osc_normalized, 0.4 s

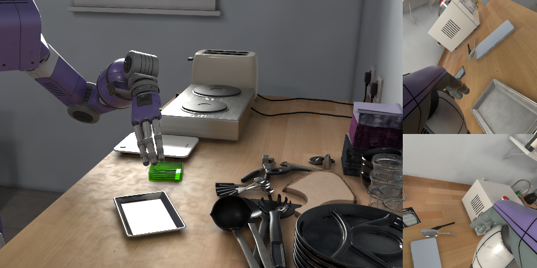R 460 71 1414, 0 0 -100, 100 0 0, 96, tips 15 -12 123, 21 106 124, 4 106 125, -13 107 122. L 328 399 1014, 27 9 -96, -84 50 -19, 96, tips 15 12 123, 21 -106 124, 4 -106 125, -13 -107 122. Camera 1218 -45 1394, -80 52 -32, 54 84 2

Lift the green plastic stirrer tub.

[0.000, 0.000, 0.000, 0.000, 0.000, 0.000, -1.00, 0.000, 0.000, 0.000, 0.000, 0.000, 0.000, 0.000, 0.000, 0.000, 0.000, 0.000, 0.000, -0.388, 0.205, -0.188, 0.322, -0.075, -0.011, -1.00, 0.000, 0.000, 0.000, 0.000, 0.000, 0.000, 0.000, 0.000, 0.000, 0.000, 0.000, 0.000]
